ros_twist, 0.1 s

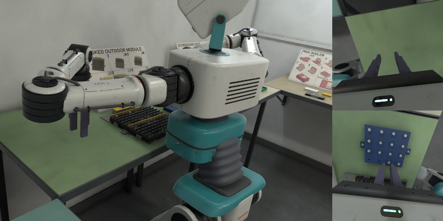R 375 -208 54, 0 1 -100, -99 -14 0, 18. L 300 360 90, 0 0 -100, 99 14 0, 50. Base. Camera -501 755 551, 66 -65 -38, -66 -74 13

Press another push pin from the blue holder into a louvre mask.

right_twist: {linear: {x: -0.006, y: -0.015, z: -0.058}, angular: {x: 0.00, y: 0.00, z: 0.00}}
right_gripper: {position: 0.018}
left_twist: {linear: {x: 0.000, y: 0.000, z: 0.000}, angular: {x: 0.00, y: 0.00, z: 0.00}}
left_gripper: {position: 0.050}
cmd_vel: {linear: {x: 0.000, y: 0.000}, angular: {z: 0.00}}
